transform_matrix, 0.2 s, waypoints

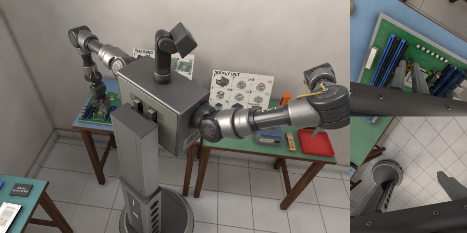R 400 -490 1321, 0 0 -100, 0 -100 0, 110. L 67 550 911, 0 0 -100, -76 65 0, 14. Base. Camera -523 -547 2129, 53 44 -73, 67 -74 4
right matrix: 1.000 0.001 -0.002 0.400 0.001 -1.000 0.003 -0.490 -0.002 -0.003 -1.000 1.321; gripper: 0.110
left matrix: -0.652 -0.759 0.000 0.067 -0.759 0.652 -0.003 0.550 0.003 -0.002 -1.000 0.911; gripper: 0.014
base: 0.000 0.000 0.000

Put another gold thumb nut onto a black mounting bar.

left matrix: -0.651 -0.759 0.000 0.067 -0.759 0.651 -0.003 0.550 0.002 -0.002 -1.000 0.906; gripper: 0.000
